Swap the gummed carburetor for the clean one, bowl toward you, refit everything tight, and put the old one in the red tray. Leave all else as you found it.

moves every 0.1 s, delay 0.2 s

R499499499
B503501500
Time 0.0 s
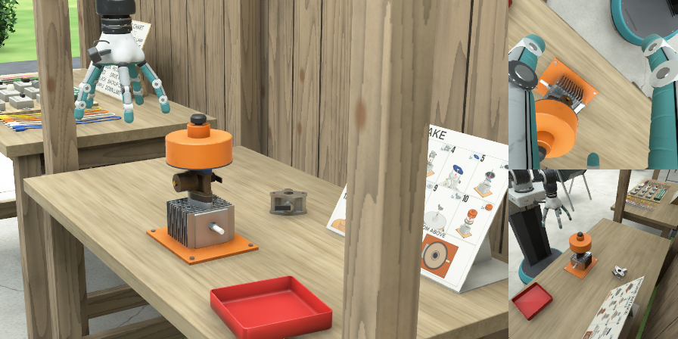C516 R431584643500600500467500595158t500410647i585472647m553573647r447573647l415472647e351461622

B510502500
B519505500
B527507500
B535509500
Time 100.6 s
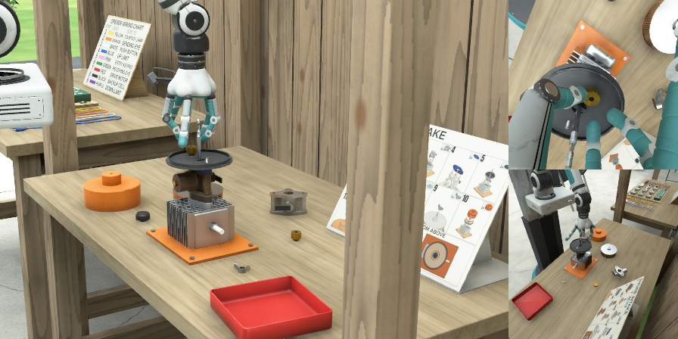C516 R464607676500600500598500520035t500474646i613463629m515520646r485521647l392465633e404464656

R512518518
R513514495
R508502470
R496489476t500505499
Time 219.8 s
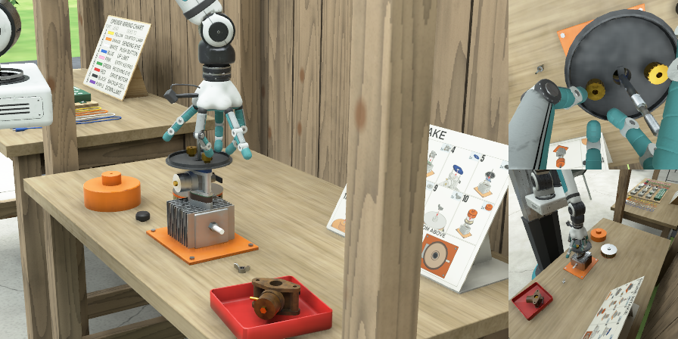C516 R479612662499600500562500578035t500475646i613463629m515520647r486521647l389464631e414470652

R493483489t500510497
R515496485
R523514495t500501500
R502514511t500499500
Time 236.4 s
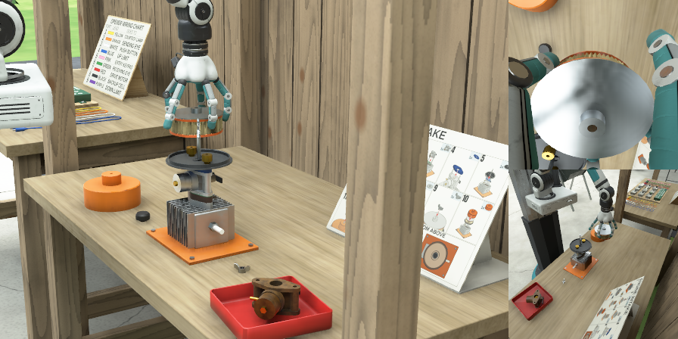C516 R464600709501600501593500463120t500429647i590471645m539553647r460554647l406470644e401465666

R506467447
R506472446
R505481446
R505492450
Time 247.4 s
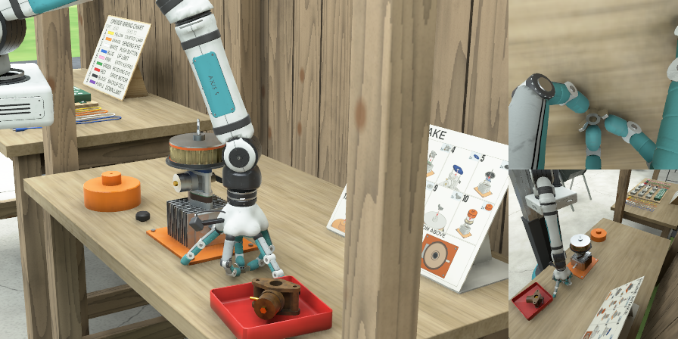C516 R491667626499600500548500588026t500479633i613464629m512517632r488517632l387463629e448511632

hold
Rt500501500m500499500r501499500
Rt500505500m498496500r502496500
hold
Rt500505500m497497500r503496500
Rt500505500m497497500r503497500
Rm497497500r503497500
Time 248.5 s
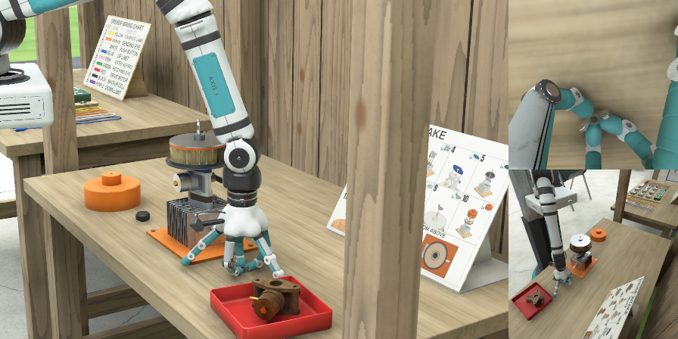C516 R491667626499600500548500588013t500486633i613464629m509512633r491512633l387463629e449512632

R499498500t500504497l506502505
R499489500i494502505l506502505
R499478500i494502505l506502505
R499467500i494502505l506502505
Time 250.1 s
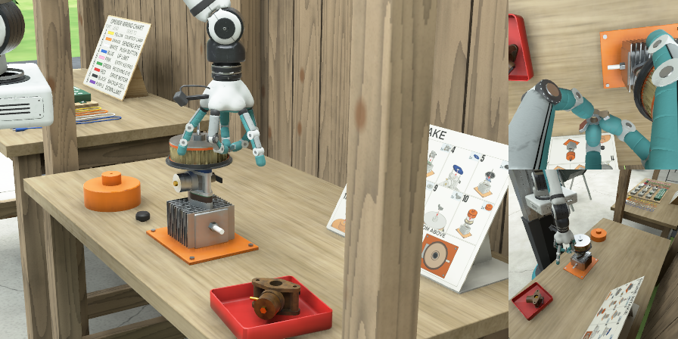C516 R483604641500600500548500588012t500487632i590471645m509512632r492512632l409471644e412468643

R478475538
R479485535
R482495531
R487507522
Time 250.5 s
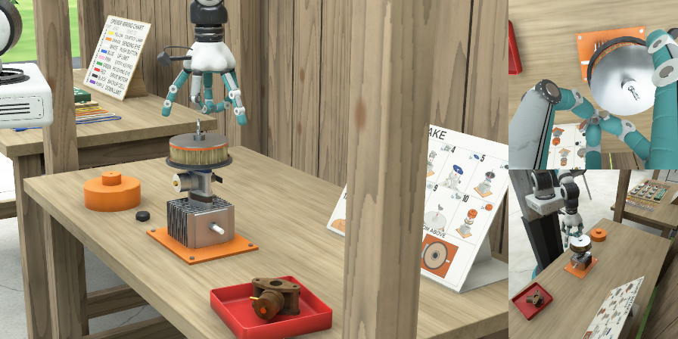C516 R474589658500600499548501588012t500487632i590471645m509512632r492512632l410471645e396461648

R492515513
R496516505
R498512501
R499506499
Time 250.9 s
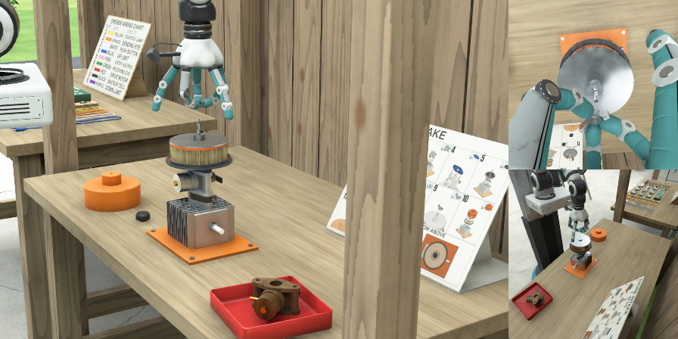C516 R468592668499600499548501588012t500487632i590471645m509512632r492512632l410471645e396461651

hold
hold
hold
hold
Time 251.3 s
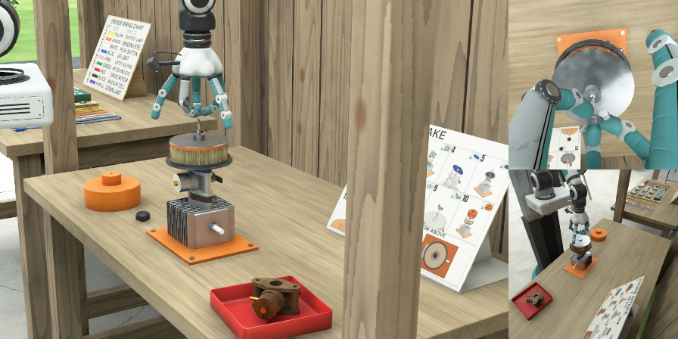C516 R468595669499600500548500588012t500487632i590471645m509512632r492512632l410471645e397461652

hold
R500499498
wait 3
R499500500
hold
R499501499
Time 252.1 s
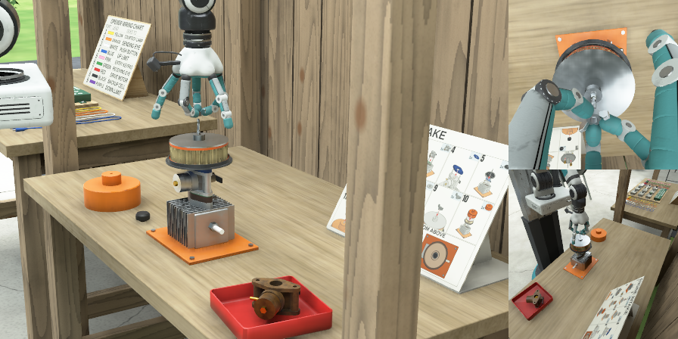C516 R468595668499600500548500588012t500487632i590471645m509512632r492512632l410471645e397461652

R499503499
R500504499
R500504499
R499504499
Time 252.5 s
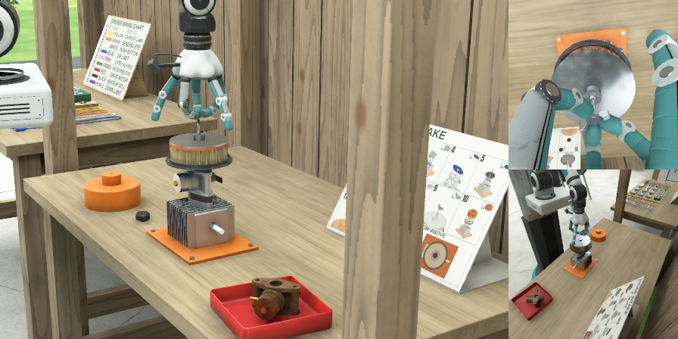C516 R468596669499600500548500588012t500487632i590471645m509512632r492512632l410471645e398461652

R499505499
R499505499
R499504499
R499504499
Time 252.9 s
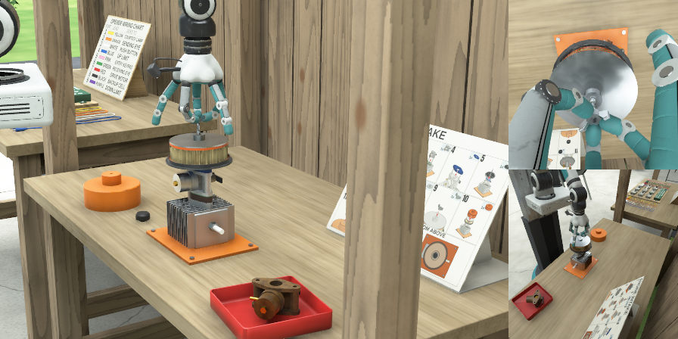C516 R468598669499600500548500588012t500487632i590471645m509512632r492512632l410471645e399462652

R499504499
R499504499
R499505499
R499505499
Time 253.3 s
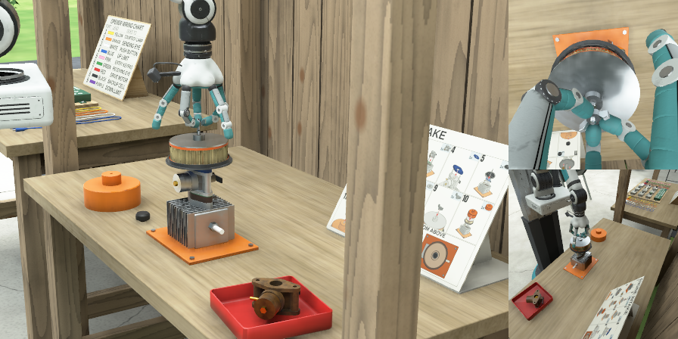C516 R468600669499600500548500588012t500487632i590471645m509512632r492512632l410471645e401463653

R499504499
R499504499
R499504499
R499503499
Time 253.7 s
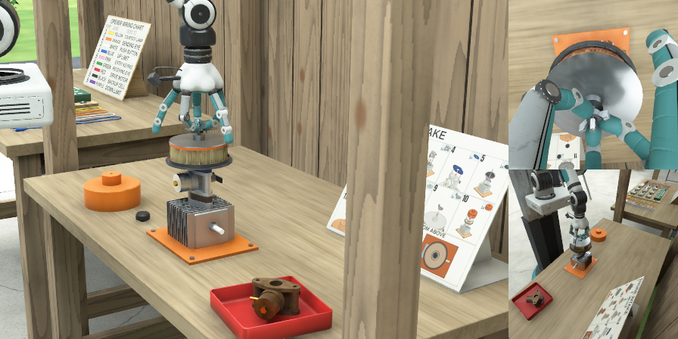C516 R468603669499600500548500588012t500487632i590471645m509512632r492512632l410471645e403464653

hold
hold
hold
R500499500500505500500
R500499500500523500500
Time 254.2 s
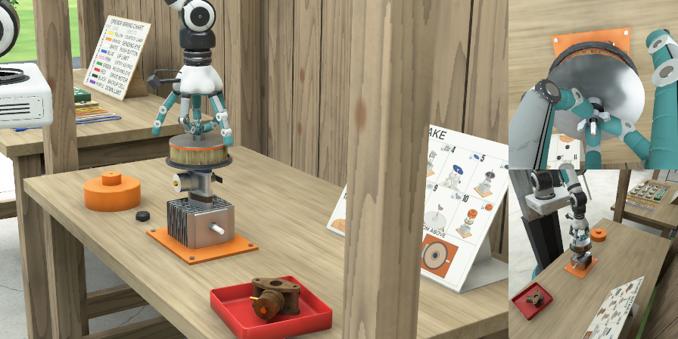C516 R468604668499600500548500588011t500487632i590471645m508512632r492511632l410471645e403464653

R499499500500542499500
R499500500500550499500
R500500500500551500500
R500499499500534500500i499500500m499499499r500496498l502500501
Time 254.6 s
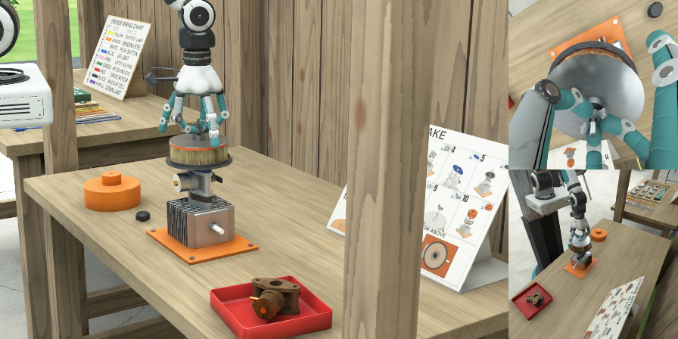C516 R468604669500600500586500551011t500487632i590471645m508511631r493512632l410471645e403464653

R500499499501513500500
hold
R499499499500500500500
hold
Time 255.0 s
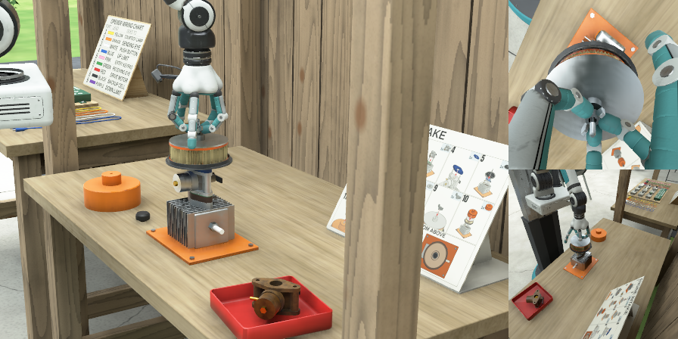C516 R468604669500600501597500522011t500486632i589471645m509511631r493512632l411471645e403464653

hold
R500499499500499500500r499496498
Rt500501499m500499500r500498499
R499498499t500499500m500501500r500501500
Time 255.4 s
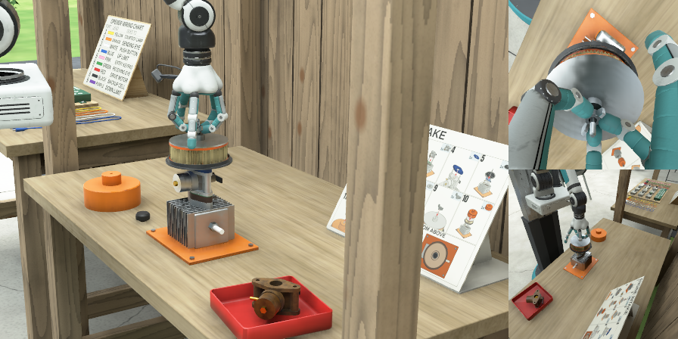C516 R468604668500600500597500523011t500486632i589471645m509511631r493512632l411471646e403464653

R499497499500499500500m500501500
Rt500499500m500501500r500501500
R500497500m501501500r499501500
Rt500497500i502500499m502502500r498502500l498499499
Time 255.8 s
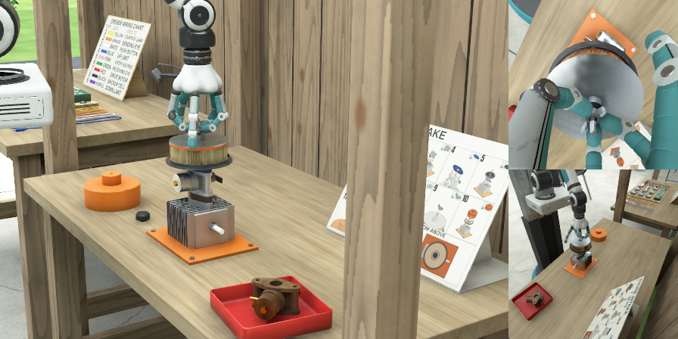C516 R468603668500600500597500524014t500485633i589471645m509512632r492513632l411471646e403464653

R500498499500501500500t500493499i507498497m504505500r496505500l493498496
R501498499500502500500t500490499i512496493m505508500r494507500l487496492
R502498499t500489500i516494490m506510501r493509501l482494489
R502498499t500490501i515495489m507511502r492509501l485495490
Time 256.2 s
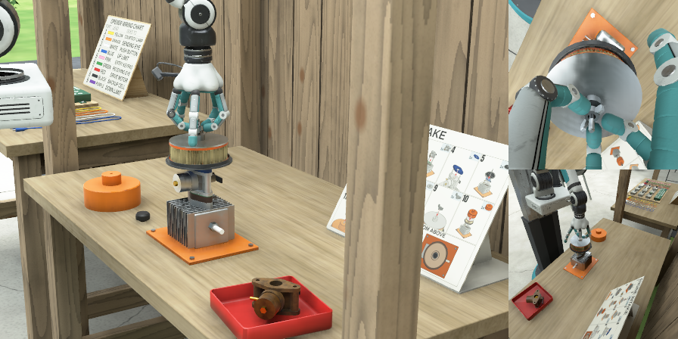C516 R468602669500600500597500523025t500478632i595469642m512516632r489517632l406469642e403464653

R503497499t500490505i512496491m507511506r492510505l489497491
R503497499t500490508m507510509r493510508
R502498499t500490510i504499497m507510512r493509511
R502498499t500491509m507509509r494509509l495498496
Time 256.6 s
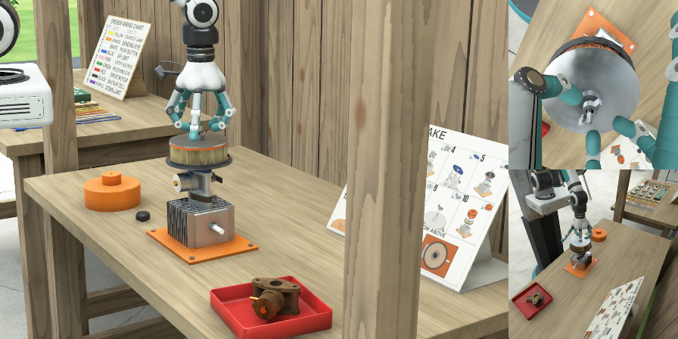C516 R470602669500600500597500523054t500465637i610464631m520528637r479528637l392465634e403464653

R502498500t500490506i501500499m507509505r493509506
R502498500t500490503m507509502r493509503l496498496
R502498499t500489501m507509501r493509501l498499498
R502498499t500490500m505507500r495508500
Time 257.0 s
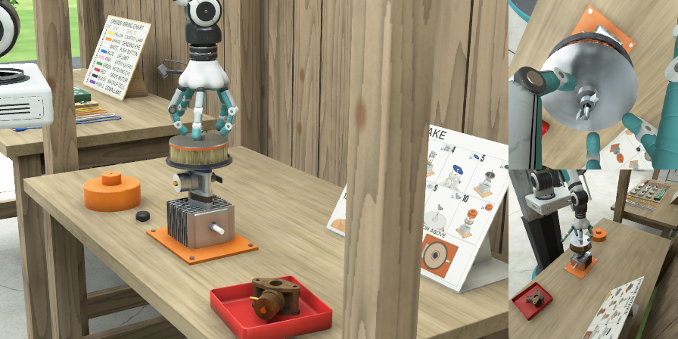C516 R471601669500600500597500522080t500453646i612464630m529540646r471539646l388464630e404464653

R503498499t500493500
R503498499t500496500
R502498499r499501500
R502497500
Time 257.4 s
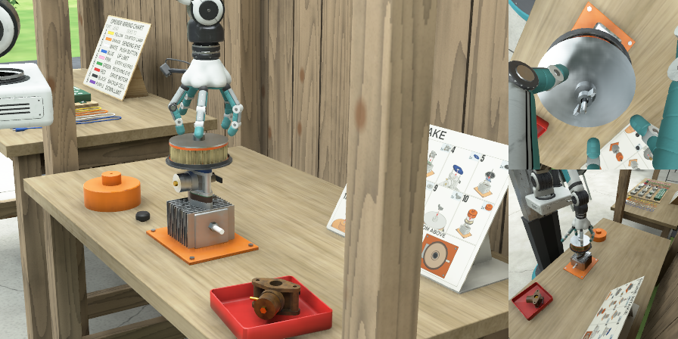C516 R473601669500600500597500523098t500443647i612464629m534546647r467547646l387463629e404464653

R503497500
R503498499
R502498499
R502498499
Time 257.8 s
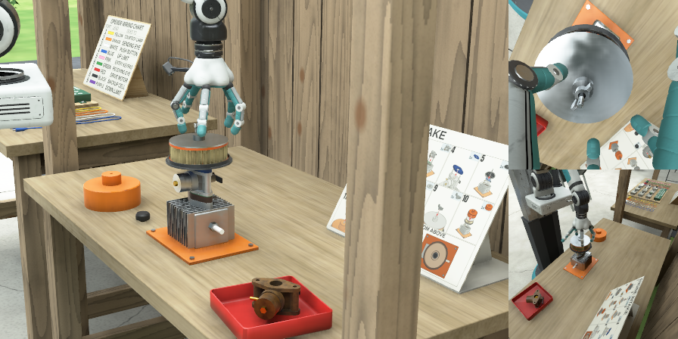C516 R474600669500600500597500523099t500442647i612464629m534546647r466547646l387463629e405464653

R502498499
R502498499
R503497500
R503497500
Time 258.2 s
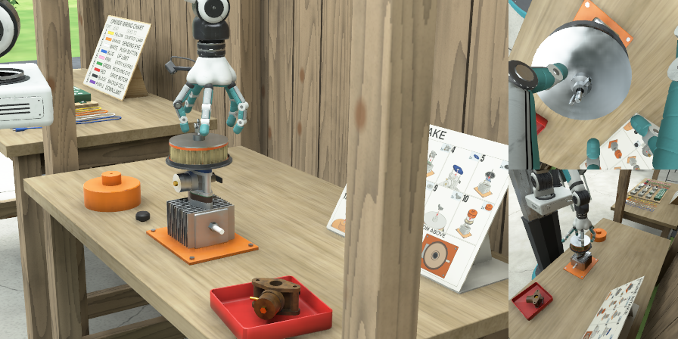C516 R475599669500600500597500523099t500442647i612464629m534546647r466547646l387463629e405465653

R502498499
R501499499
hold
hold
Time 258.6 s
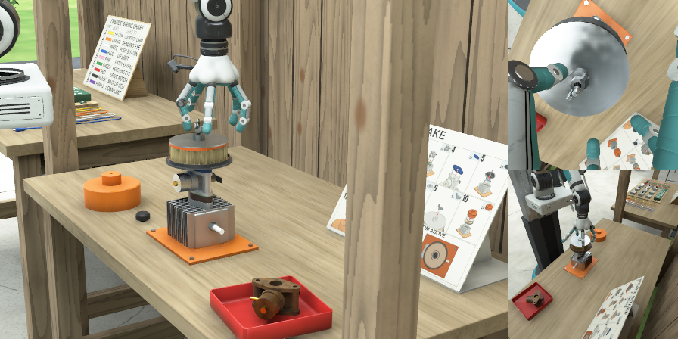C516 R477599669500600500597500523099t500442647i612464629m534546647r466547646l387463629e406465653

hold
R500499503
R502499509
R506499516
R511500518
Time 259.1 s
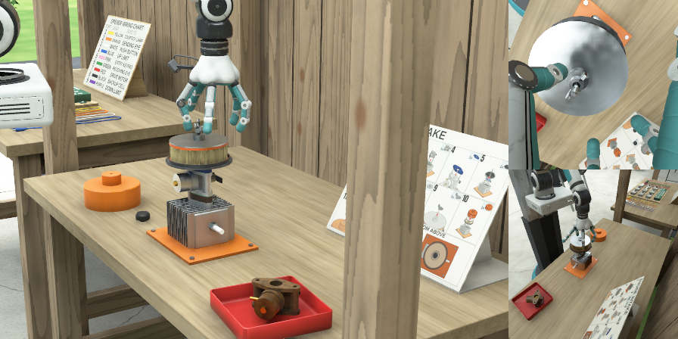C516 R477599671500600500597500522099t500442647i612464629m534546647r466547646l387463629e406465654

R518500508
R523499495
R516499482t500503500
R503499475t500504500
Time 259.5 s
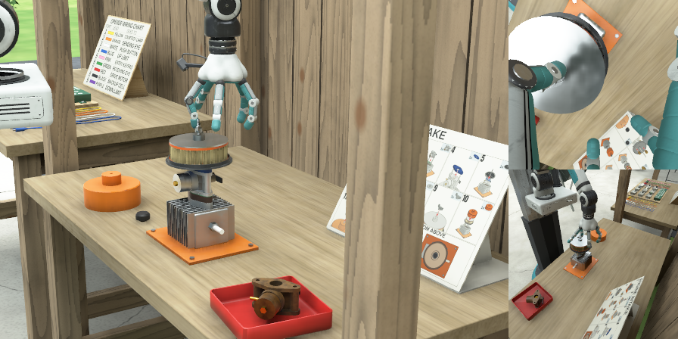C516 R483599676499600500597501522101t500439647i612464629m534546647r466547646l387463629e411468656

R488499478t500504500
R476499487
R475500503t500498500
R482500517t500495500
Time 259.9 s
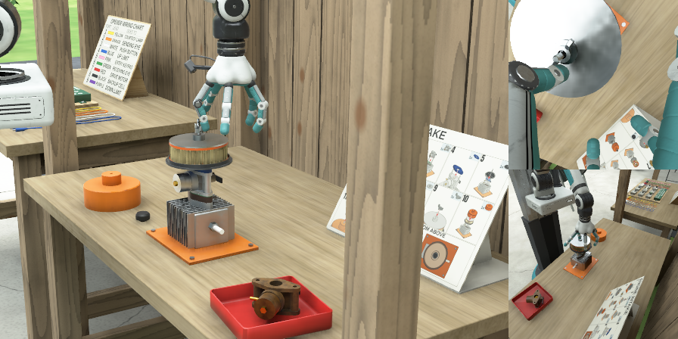C516 R483599668500600500598500522096t500446646i612464629m534547647r466547646l387463629e408466653

R497500523t500494500
R511500522
R521500509t500499500
R524499494
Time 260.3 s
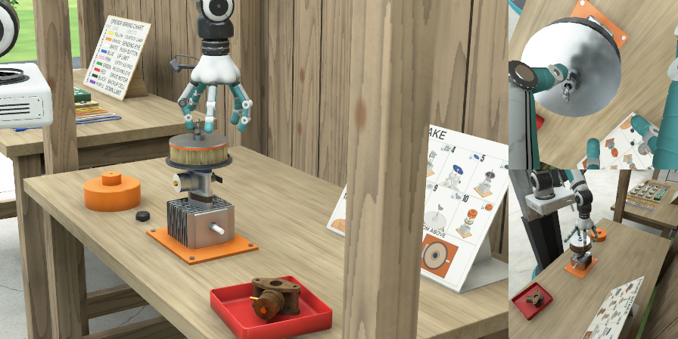C516 R479599674500600500597500523100t500440646i612464629m534546647r466547646l387463629e408467656

R515499481t500503500
R502499474t500505500
R487499478
R476499488
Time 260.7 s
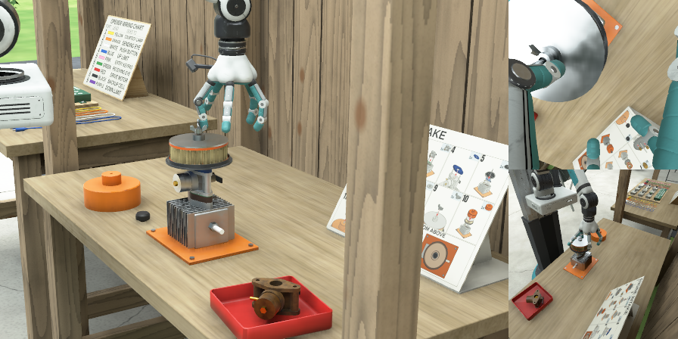C516 R486599672499600500598501522100t500441646i612464629m534547647r466547646l387463629e412468654

R476500504
R482500517
R497500523t500496500
R512500521t500497500
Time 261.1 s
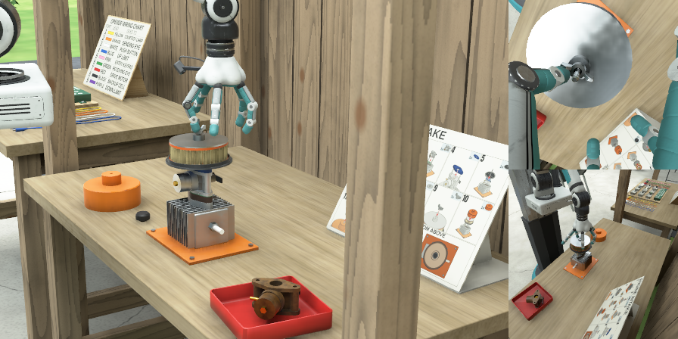C516 R478599669500600500597500523097t500445646i612464629m534547647r466547646l387463629e407466654

R522500508t500499500
R523499494
R514499481
R502499473t500504500
